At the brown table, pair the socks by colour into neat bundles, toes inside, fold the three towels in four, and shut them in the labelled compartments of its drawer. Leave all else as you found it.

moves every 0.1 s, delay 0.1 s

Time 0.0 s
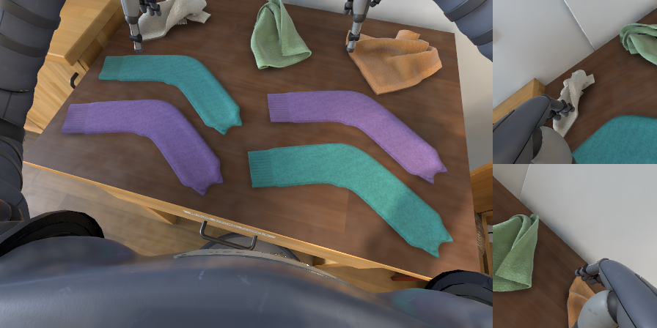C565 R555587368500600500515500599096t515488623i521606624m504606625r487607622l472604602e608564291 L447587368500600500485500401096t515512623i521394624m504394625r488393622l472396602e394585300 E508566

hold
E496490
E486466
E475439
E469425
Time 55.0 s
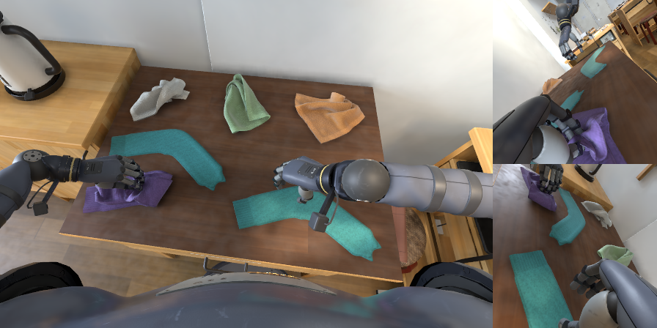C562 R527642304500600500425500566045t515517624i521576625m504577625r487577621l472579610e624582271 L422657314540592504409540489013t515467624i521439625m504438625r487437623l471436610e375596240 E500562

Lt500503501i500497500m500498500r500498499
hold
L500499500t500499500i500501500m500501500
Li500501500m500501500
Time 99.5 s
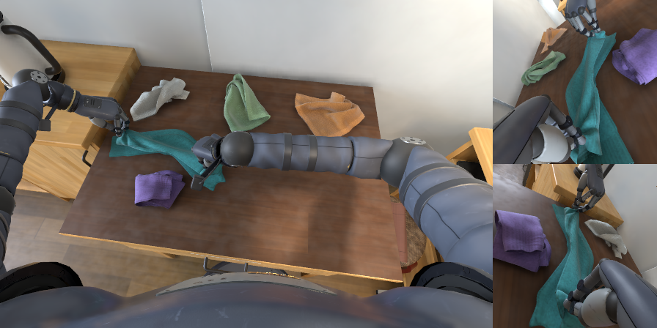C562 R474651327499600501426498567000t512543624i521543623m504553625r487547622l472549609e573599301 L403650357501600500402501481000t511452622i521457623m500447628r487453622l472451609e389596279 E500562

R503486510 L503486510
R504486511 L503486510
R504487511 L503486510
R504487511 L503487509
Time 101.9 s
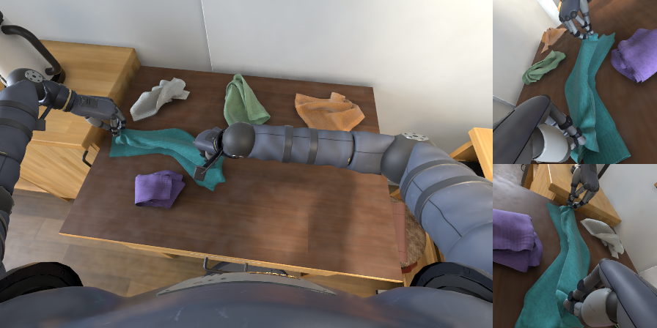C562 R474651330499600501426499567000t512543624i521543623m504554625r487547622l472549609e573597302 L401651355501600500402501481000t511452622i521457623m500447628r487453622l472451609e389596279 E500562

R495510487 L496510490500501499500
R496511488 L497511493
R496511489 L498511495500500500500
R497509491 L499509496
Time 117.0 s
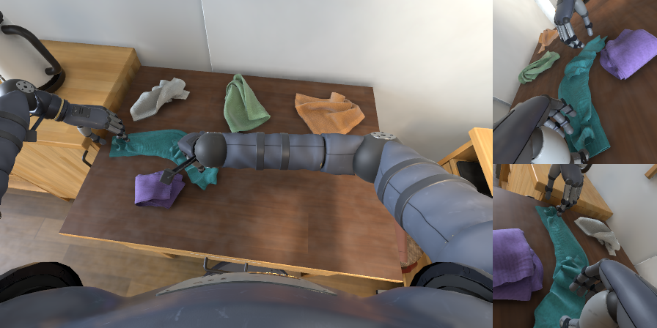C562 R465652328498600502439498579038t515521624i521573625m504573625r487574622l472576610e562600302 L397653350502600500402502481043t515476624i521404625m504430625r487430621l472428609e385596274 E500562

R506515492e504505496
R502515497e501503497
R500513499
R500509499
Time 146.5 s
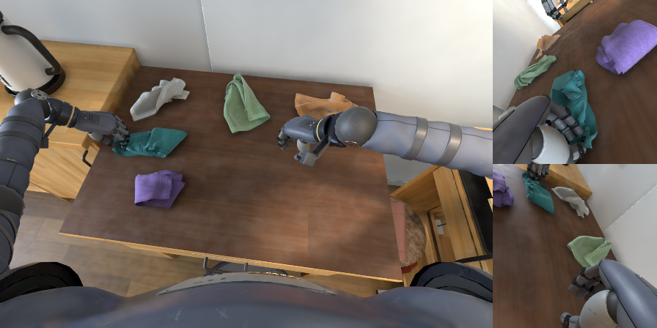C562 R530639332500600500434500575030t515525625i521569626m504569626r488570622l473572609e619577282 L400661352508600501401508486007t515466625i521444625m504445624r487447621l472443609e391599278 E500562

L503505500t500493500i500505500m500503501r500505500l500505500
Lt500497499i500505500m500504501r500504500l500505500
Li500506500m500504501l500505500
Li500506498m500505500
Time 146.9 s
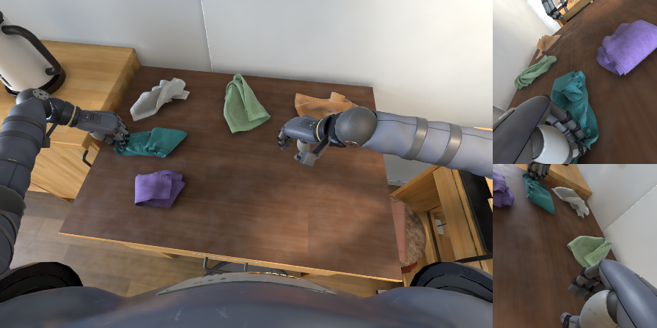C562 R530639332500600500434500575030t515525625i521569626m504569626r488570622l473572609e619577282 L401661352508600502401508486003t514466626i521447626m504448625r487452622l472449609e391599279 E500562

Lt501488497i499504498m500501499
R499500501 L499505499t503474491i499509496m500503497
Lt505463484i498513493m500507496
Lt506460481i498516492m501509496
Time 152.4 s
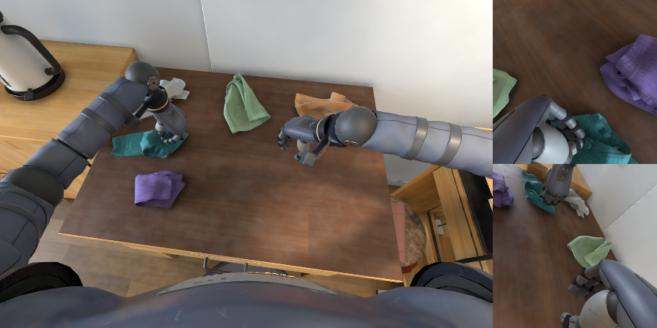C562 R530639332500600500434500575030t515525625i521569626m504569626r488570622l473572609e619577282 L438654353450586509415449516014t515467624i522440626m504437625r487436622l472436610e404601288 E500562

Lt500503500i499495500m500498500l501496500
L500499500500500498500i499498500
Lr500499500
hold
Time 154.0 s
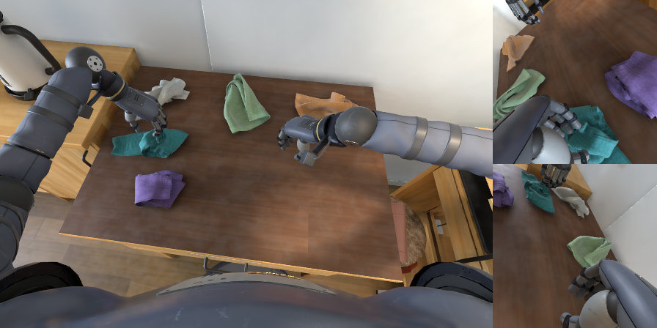C562 R530639332500600500434500575030t515525625i521569626m504569626r488570622l473572609e619577282 L426644352478597501403478504032t515477625i521430625m504429625r487429622l473427610e393598282 E500562

L475499499500496494500
L475501499500496493500
L476503498501496493500
L477506498501496492500
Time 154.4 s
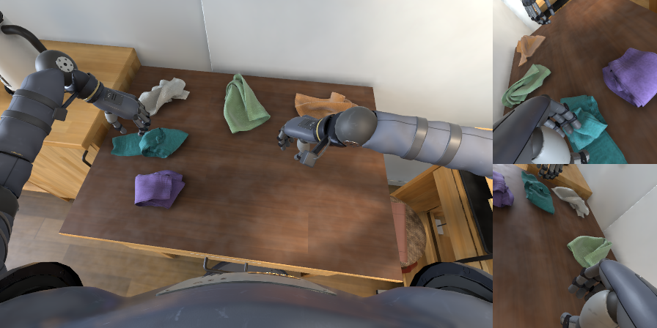C562 R530639332500600500434500575030t515525625i521569626m504569626r488570622l473572609e619577282 L416643352487599499401487497032t515477625i521430625m504429625r487429622l473427610e389597278 E500562

L478509498500495492500
L479513499500496493500
L481515499501497494500
L485517499501498496500
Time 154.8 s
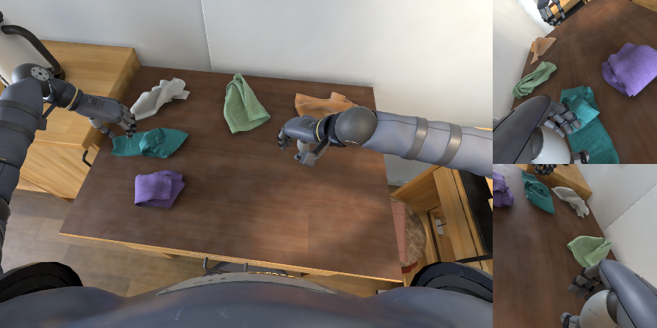C562 R530639332500600500434500575030t515525625i521569626m504569626r488570622l473572609e619577282 L406647351499600499400499490032t515477625i521430625m504429625r487429622l473427610e387597275 E500562

L488519499500499498500
L493519500
L497517500
L499513500
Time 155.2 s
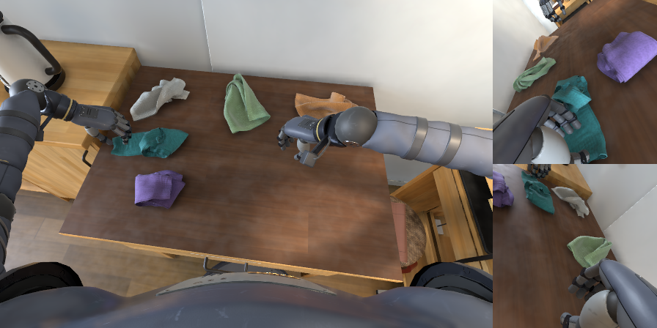C562 R530639332500600500434500575030t515525625i521569626m504569626r488570622l473572609e619577282 L401657351504600500401504488032t515477625i521430625m504429625r487429622l473427610e390599277 E500562

L500509500
hold
hold
L500500500
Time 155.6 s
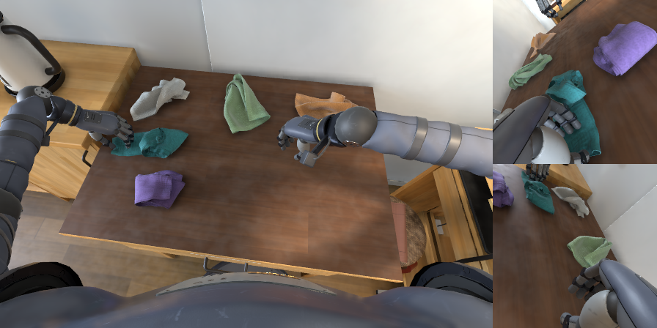C562 R530639332500600500434500575030t515525625i521569626m504569626r488570622l473572609e619577282 L401660351504600500401503488032t515477625i521430625m504429625r487429622l473427610e390599277 E500562

hold
hold
L500501500
L500502500
hold
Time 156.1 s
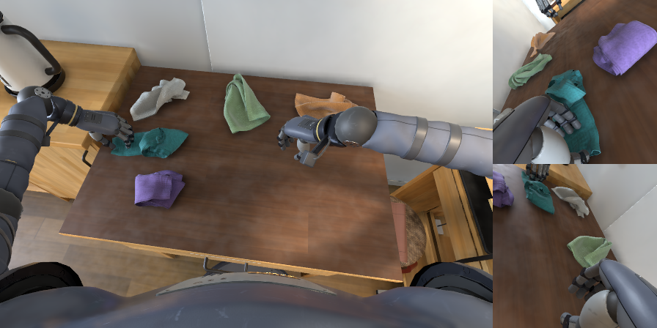C562 R530639332500600500434500575030t515525625i521569626m504569626r488570622l473572609e619577282 L401660351503600500401503488032t515477625i521430625m504429625r487429622l473427610e390599277 E500562

L500501500
L500501500
L500502500
hold
hold
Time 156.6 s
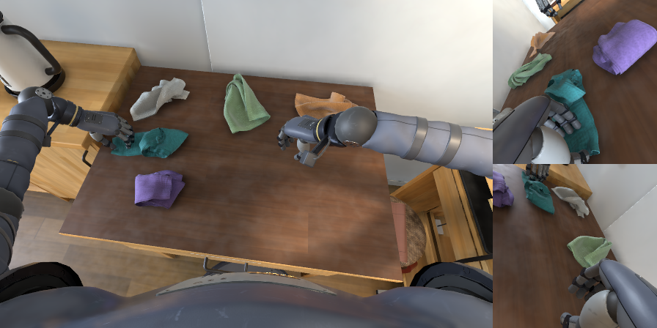C562 R530639332500600500434500575030t515525625i521569626m504569626r488570622l473572609e619577282 L401661351503600500401503488032t515477625i521430625m504429625r487429622l473427610e391599277 E500562

hold
L501502500t500494500i500505500m500505500r500506500l500504500
L502502500
L503502500t500494500i500505500m500505500r500506500l500505500
L504502500t500495500i500506500m500505500r500506500l500505500
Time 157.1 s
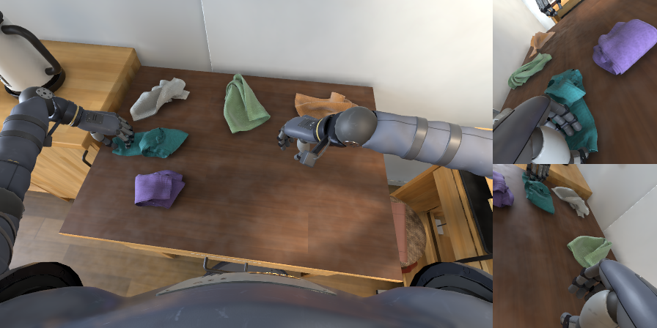C562 R530639332500600500434500575030t515525625i521569626m504569626r488570622l473572609e619577282 L401661351503600500401503488023t515472625i521434626m504434625r487434622l473431610e391599278 E500562

L504503500t500495500m500505500r500506500l500506499
L504503500t500495500i500506500m500505500r500506500l500506499
L504503500t500495500i500506500m500505500r500506500l500506500
L504503500t500495500i500506500m500505500r500506500
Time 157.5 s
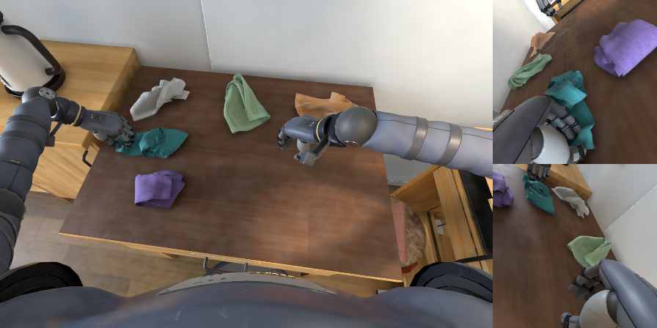C562 R530639332500600500434500575030t515525625i521569626m504569626r488570622l473572609e619577282 L403661351503600500401503488011t515467625i521441626m504440625r487442622l472438609e391600277 E500562

L503503500t500494500i500506500m500505500r500506500l500505500
L503504500t500494500i500506500m500505500r500506500l500505500
L504504500t501493499i500507499m500505500r500506500l500505500
L504504499t501493499i500507498m500506500l500505500
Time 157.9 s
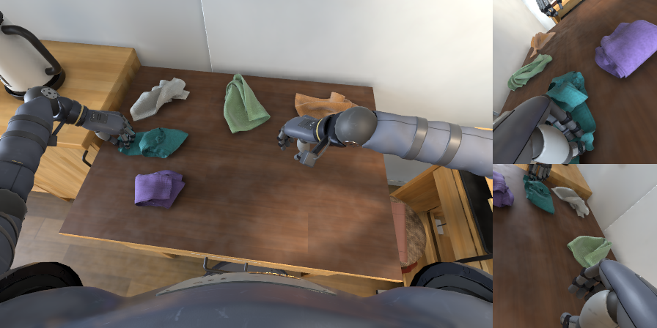C562 R530639332500600500434500575030t515525625i521569626m504569626r488570622l473572609e619577282 L404661352503600500401503488002t514463626i521447626m504446626r487449622l472445609e391600278 E500562

L503504499t501496499m500506500l500506500
Lt501494498i500504499m500502499
Lt502480493i499510496m500504497
Lt504468487i498516493m501507496
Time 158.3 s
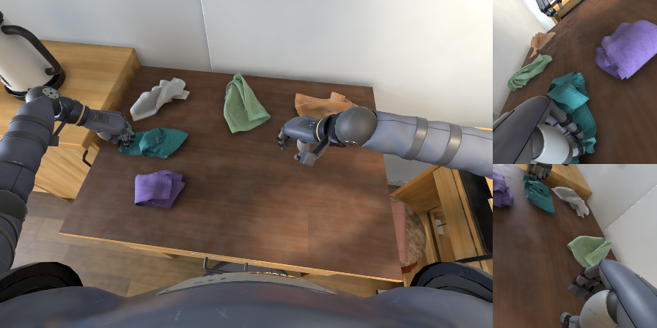C562 R530639332500600500434500575030t515525625i521569626m504569626r488570622l473572609e619577282 L405661352503600500401503488000t514464626i522449626m504449626r487452622l472451609e391600277 E500562

Lt505460481i497520491m501510495
hold
L501504500
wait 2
L501501499
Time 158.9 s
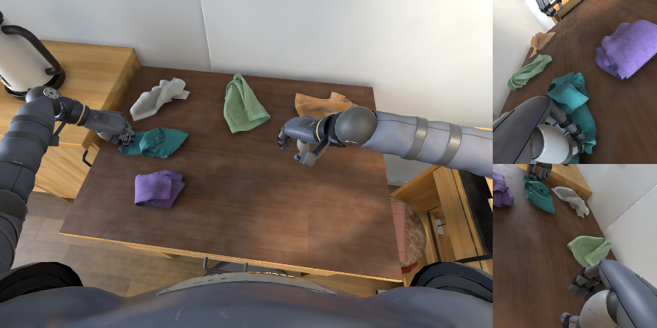C562 R530639332500600500434500575030t515525625i521569626m504569626r488570622l473572609e619577282 L405661352503600500401503488000t514463626i521450626m503449626r487452622l472451609e391600277 E500562

L501497499
L502492500
L502488500500500501500
L502486499
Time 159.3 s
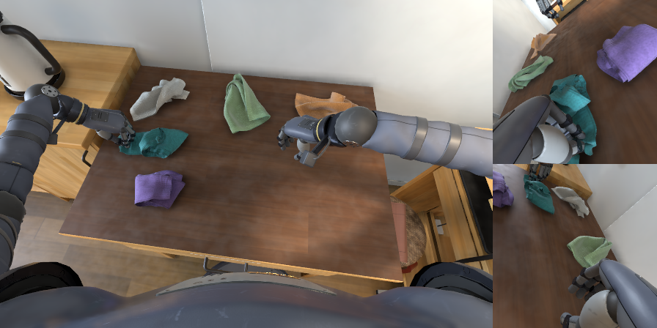C562 R530639332500600500434500575030t515525625i521569626m504569626r488570622l473572609e619577282 L406658351503600500401503488000t514462625i521450626m503449626r487452622l472451609e391600276 E500562

L503486499500500501500
L504487500500500502500
L505487501499501502500
L506487501499501503500
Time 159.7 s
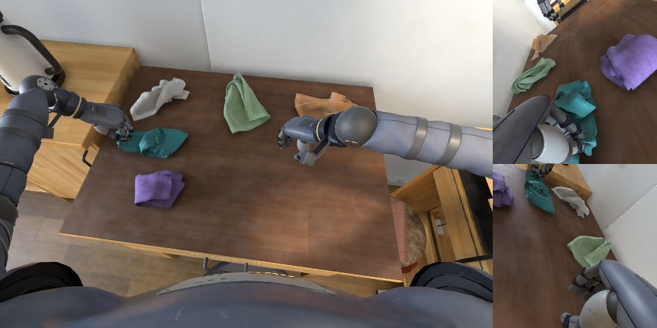C562 R530639332500600500434500575030t515525625i521569626m504569626r488570622l473572609e619577282 L407653351500600500401500488000t514462625i521450626m503449626r487452622l472451609e389599275 E500562

L507487500500501504500
L508489499500501505500
L510490500499501505500
L512491501499502506500
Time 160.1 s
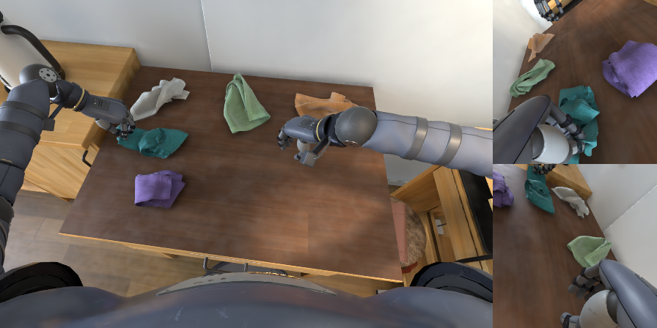C562 R530639332500600500434500575030t515525625i521569626m504569626r488570622l473572609e619577282 L410647351494600499401494490000t514462625i521450626m503449626r487452622l472451609e388598275 E500562

L513493501499502507500
L514494501500502507500
L514496501500502507500t506462481
L514498500499503507500
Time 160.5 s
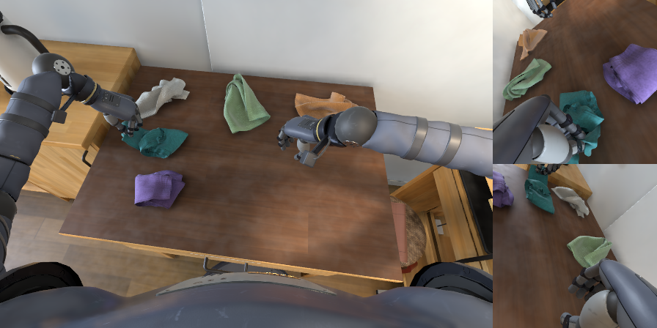C562 R530639332500600500434500575030t515525625i521569626m504569626r488570622l473572609e619577282 L415644352483599499402483493000t514462625i521450626m503449626r487452622l472451609e389598277 E500562

L515498500500503507500
L515499501500503507500
L515500501499503507500
L515501500499504507500
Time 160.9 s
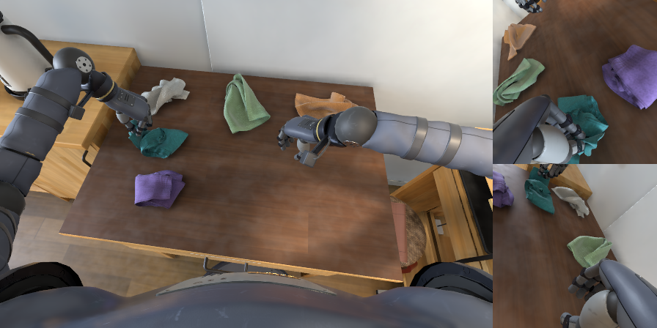C562 R530639332500600500434500575030t515525625i521569626m504569626r488570622l473572609e619577282 L421644352472596499404472498000t514462625i521450626m503449626r487452622l472451609e391598280 E500562

L515502500500504508500
L514505500500504508500
L513507500500504508500
L512508500501504508500
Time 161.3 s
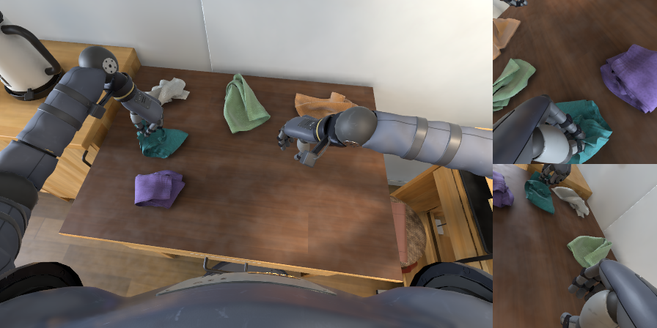C562 R530639332500600500434500575030t515525625i521569626m504569626r488570622l473572609e619577282 L428646352459591501409459505000t514462625i521450626m503449626r487452622l472451609e396599284 E500562

L511509500501504507500
L511510500501504506500
L510511500501503506500
L508510500500503505500
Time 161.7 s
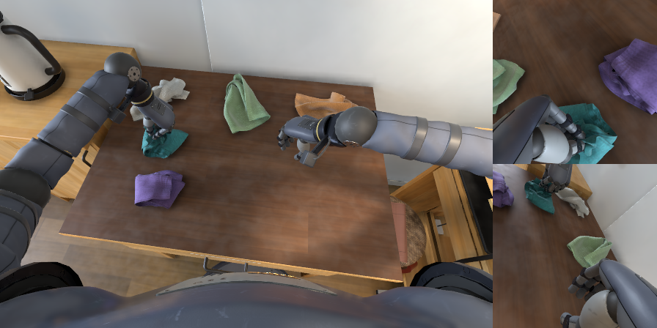C562 R530639332500600500434500575030t515525625i521569626m504569626r488570622l473572609e619577282 L432649352451587505413451508000t514462625i521450626m503449626r487452622l472451609e399600286 E500562

L506509500500502504500
L504507500501501503500
L502505499
L501503499500501500500
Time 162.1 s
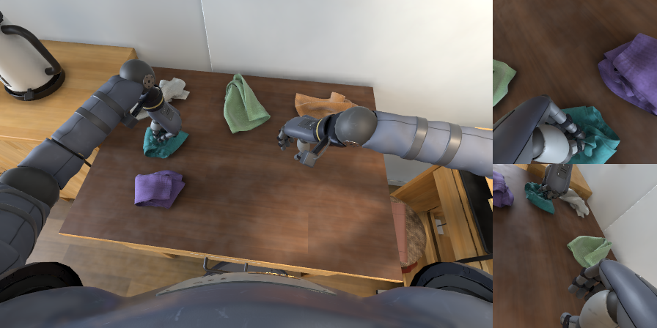C562 R530639332500600500434500575030t515525625i521569626m504569626r488570622l473572609e619577282 L434653352446584507417446510000t514462625i521450626m503449626r487453622l472451609e402601287 E500562

hold
hold
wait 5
L501499500
L502498500
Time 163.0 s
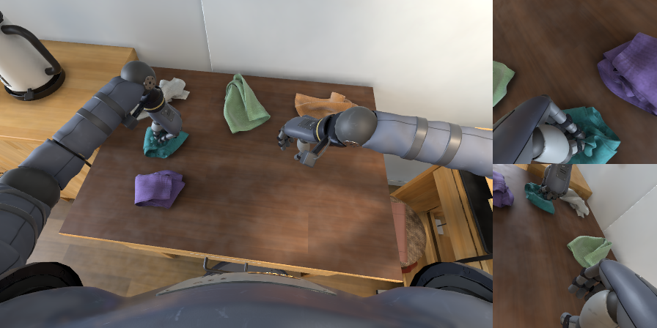C562 R530639332500600500434500575030t515525625i521569626m504569626r488570622l473572609e619577282 L434653352447584507417446511000t514462625i521450626m503449626r487453622l472451609e402601287 E500562

L503497501
L504496501
L505498500
L505501500500501500500
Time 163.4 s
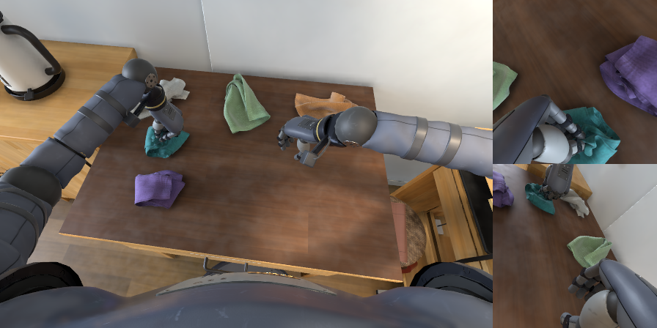C562 R530639332500600500434500575030t515525625i521569626m504569626r488570622l473572609e619577282 L436652353447584507416446511000t514462625i521450626m503449626r487453622l472451609e403601288 E500562

L504503500
L503503500500501500500
L502503500
L501503500
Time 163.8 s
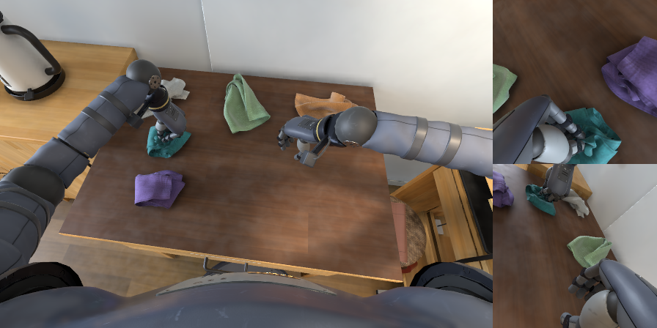C562 R530639332500600500434500575030t515525625i521569626m504569626r488570622l473572609e619577282 L437653353447584508417446512000t514462625i521450626m503449626r487453622l472451609e404601288 E500562

hold
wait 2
L501500499t506463482
L501499500500500499500t504475489i499509496m501503497r500495500l499495500
L502499500500500498500t502495496i499496499m501492499r500490500l499488501
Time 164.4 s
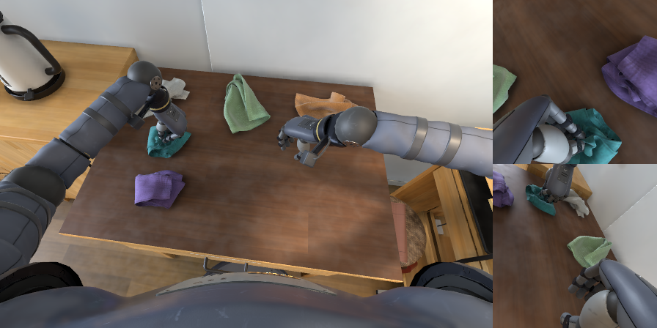C562 R530639332500600500434500575030t515525625i521569626m504569626r488570622l473572609e619577282 L438654352447584508417446512000t514462625i521450626m503449626r487453622l472451609e404602288 E500562

L502499500500500498500t501509499i499487500m501489500r500481501l500485500
L502499500499500498500t501513500i499485500m500488500r500487500l501486500
L502499500499500498500t501514501i500488499r501492499l501492499
L502499500500500498500t500505501i500496500m500496500
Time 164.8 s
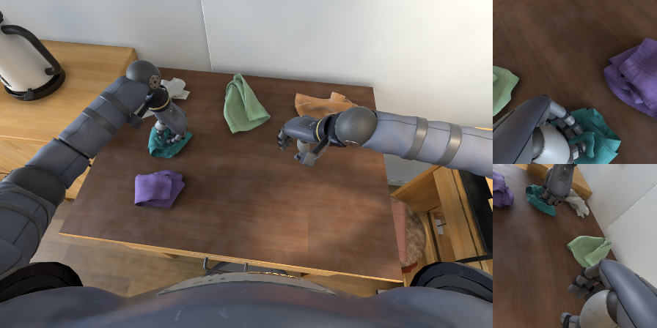C562 R530639332500600500434500575030t515525625i521569626m504569626r488570622l473572609e619577282 L439653352449586507415449513014t515467624i521438626m504438625r487436622l472436610e404602288 E500562

Lm500499500r500499500
Li500501500
Li500501500
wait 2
L503500500500500498500
